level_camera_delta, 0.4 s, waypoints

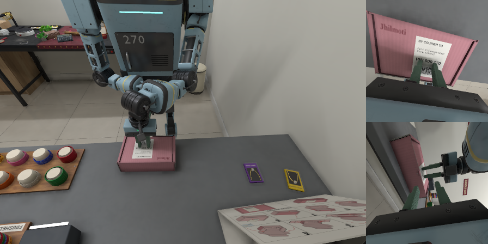R -149 522 558, 4 9 -100, 2 -100 -9, 40. L -140 538 422, 0 100 -1, -100 0 -4, 25. Base. Camera 1374, 2 69 72, 100 -3 0

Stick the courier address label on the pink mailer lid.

R500500499500500500500 L499497525501500500499 B500500500
